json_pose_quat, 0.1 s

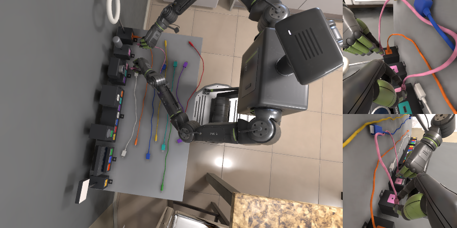R 609 -204 78, 79 6 -60, -4 100 5, 0, tips 14 36 125, 16 58 127, 6 44 67, -10 41 59, -21 41 54. L 632 -75 43, 80 5 -60, -7 100 -1, 1, tips 14 -35 124, 16 -57 126, 7 -44 66, -10 -42 59, -22 -40 53. Base. Camera 373 306 1131, 2 -14 -99, -99 -14 1
{"right": {"position": [0.609, -0.204, 0.078], "rotation": [0.444, -0.007, 0.896, 0.030], "gripper": 0.000, "thumb": [0.014, 0.036, 0.125], "index": [0.016, 0.058, 0.127], "middle": [0.006, 0.044, 0.067], "ring": [-0.010, 0.041, 0.059], "little": [-0.021, 0.041, 0.054]}, "left": {"position": [0.632, -0.075, 0.043], "rotation": [0.448, -0.033, 0.893, 0.009], "gripper": 0.001, "thumb": [0.014, -0.035, 0.124], "index": [0.016, -0.057, 0.126], "middle": [0.007, -0.044, 0.066], "ring": [-0.010, -0.042, 0.059], "little": [-0.022, -0.040, 0.053]}, "base": [0.000, 0.000, 0.000]}

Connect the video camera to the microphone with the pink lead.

{"right": {"rotation": [0.444, -0.006, 0.896, 0.029], "thumb": [0.015, 0.044, 0.122], "index": [0.017, 0.049, 0.124], "middle": [0.006, 0.044, 0.066]}, "left": {"position": [0.634, -0.079, 0.047], "rotation": [0.464, -0.026, 0.886, 0.004], "thumb": [0.016, -0.041, 0.122], "index": [0.017, -0.052, 0.124], "ring": [-0.010, -0.042, 0.058], "little": [-0.021, -0.041, 0.053]}}
